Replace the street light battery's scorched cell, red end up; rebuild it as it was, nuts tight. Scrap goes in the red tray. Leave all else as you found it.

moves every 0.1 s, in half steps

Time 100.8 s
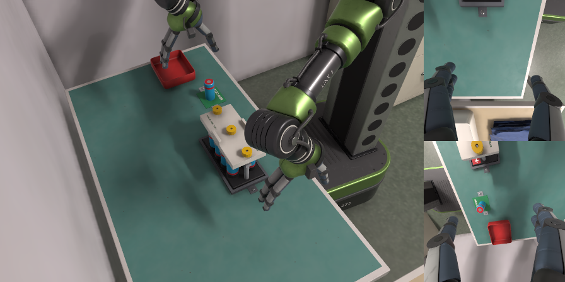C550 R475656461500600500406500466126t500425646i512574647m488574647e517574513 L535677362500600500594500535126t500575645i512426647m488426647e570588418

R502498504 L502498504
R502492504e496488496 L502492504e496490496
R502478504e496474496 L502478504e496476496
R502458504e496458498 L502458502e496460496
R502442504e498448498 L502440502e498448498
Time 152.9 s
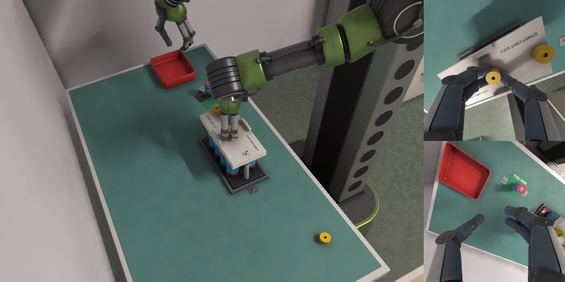C550 R463663484500600500587500451035t500474645i512526646m488526646e555587509 L501681414500600499502501600016t500517645i512484646m488485646e578590400

L500498500502340502500
L500498500502350502500
L500498500500362502500
L500498498500376502500
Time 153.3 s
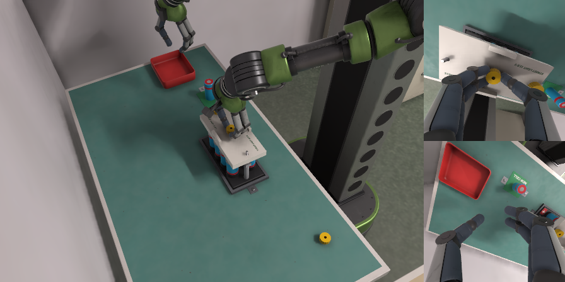C550 R463663484500600500587500451035t500474645i512526646m488526646e555587509 L501681414502600500429501571016t500517645i512484646m488485646e590590400

L500498498500390502500
L502498498500404504500
L500498500500432504500
hold
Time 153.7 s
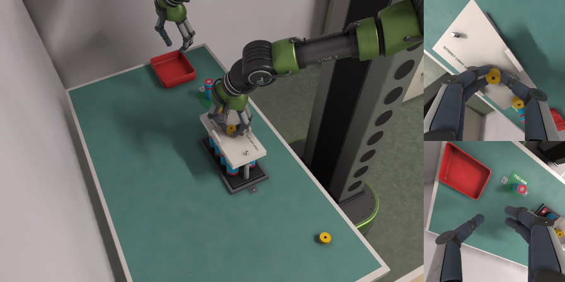C550 R463663484500600500587500451035t500474645i512526646m488526646e555587509 L501681414501600500405501532016t500517645i512484646m488485646e595589398

hold
hold
hold
hold
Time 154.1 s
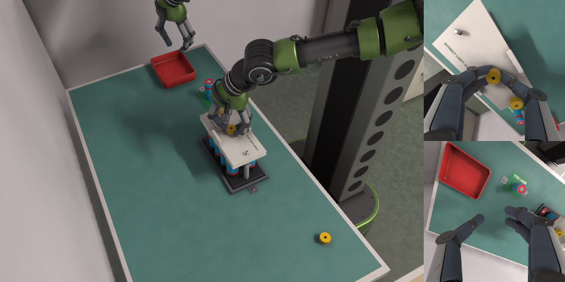C550 R463663484500600500587500451035t500474645i512526646m488526646e555587509 L500681414500600500403500526016t500517645i512483646m488484646e595589398

L502498500498524500500t500488496i500508498m500508497
L504498500498548500500t500496499i500503499m500503499
L504500500500576500500t500501500i500499500m500499500
L504500500500594500500t500502500i500498500m500498500
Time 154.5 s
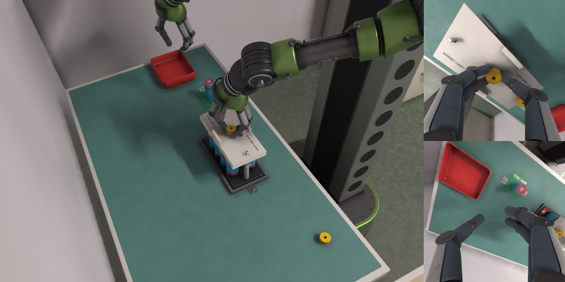C550 R463663484500600500587500451035t500474645i512526646m488526646e555587509 L501681414501600499413501548019t500519645i512483646m488484646e595589399

L502500502502612500500t500502500i500497500m500496500
L502498504502632500500t500502499i500497500
L502498504504648500500
L500498502504660502500
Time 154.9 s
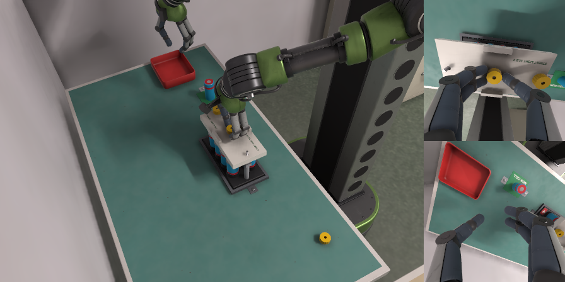C550 R463663484500600500587500451035t500474645i512526646m488526646e555587509 L501681414501600499463502593025t500522644i512480646m488481646e588590400

L500498502504664502500m500498500
L500496502502666500500t500501501i500499500
L502496500502666498500m500498500
L502496500500666498500i500499500
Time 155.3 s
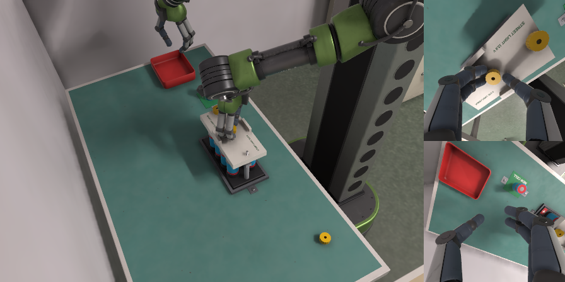C550 R463663484500600500587500451035t500474645i512526646m488526646e555587509 L501681414499600500549501587027t500523645i512479646m488479646e574590400

L502498498500666498500
L504498498498666498500
L504498498498666498500
L504498498498664498500
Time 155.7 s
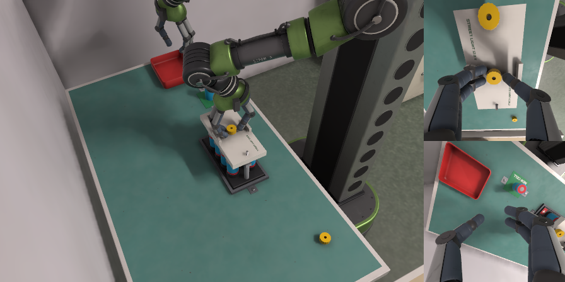C550 R463663484500600500587500451035t500474645i512526646m488526646e555587509 L501681414498600500596502528027t500523645i512478646m488478646e563588402

L502498500498664498500
L502498500498664498500
L502498500498666498500
L502498498498666498500
